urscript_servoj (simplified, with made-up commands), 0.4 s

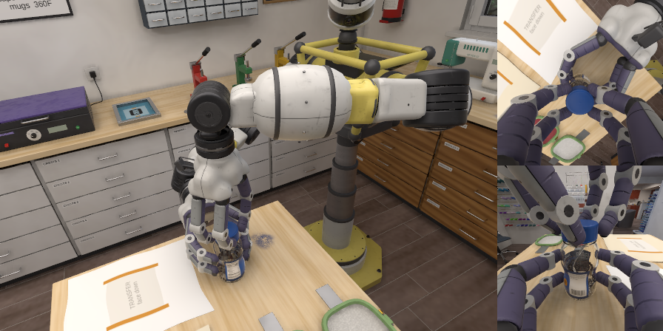R joints 67 -18 -40 34 -80 56 -162, 848 431 67, -1 98 -21, 100 1 0, 69, tips 30 -47 234, 29 47 234, -29 48 234, -29 -48 234. L joints -61 145 64 67 -65 92 -115, 847 434 165, 0 -1 -100, -78 -62 0, 33, tips 30 28 234, 29 -31 234, -29 -30 234, -29 29 234. Torso joints 518. Camera 1046 999 729, -37 -76 -53, -88 47 -6
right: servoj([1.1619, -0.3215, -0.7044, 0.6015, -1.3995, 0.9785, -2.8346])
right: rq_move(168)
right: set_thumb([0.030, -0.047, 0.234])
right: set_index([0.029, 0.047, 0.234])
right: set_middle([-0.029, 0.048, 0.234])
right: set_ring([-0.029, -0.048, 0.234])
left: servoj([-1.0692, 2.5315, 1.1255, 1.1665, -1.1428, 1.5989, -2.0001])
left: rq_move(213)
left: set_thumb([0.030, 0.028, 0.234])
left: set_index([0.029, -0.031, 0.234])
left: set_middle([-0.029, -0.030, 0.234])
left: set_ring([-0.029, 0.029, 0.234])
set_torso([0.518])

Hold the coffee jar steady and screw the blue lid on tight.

right: servoj([1.1804, -0.3343, -0.6905, 0.5536, -1.3813, 1.0078, -2.8725])
right: rq_move(187)
right: set_thumb([0.029, -0.020, 0.227])
right: set_index([0.029, 0.008, 0.222])
right: set_middle([-0.029, 0.009, 0.222])
right: set_ring([-0.029, -0.009, 0.222])
left: servoj([-1.0725, 2.5297, 1.1267, 1.1692, -1.1454, 1.5989, -2.0253])
left: rq_move(232)
left: set_thumb([0.029, 0.003, 0.224])
left: set_index([0.030, 0.006, 0.218])
left: set_middle([-0.028, 0.005, 0.220])
left: set_ring([-0.028, -0.005, 0.220])
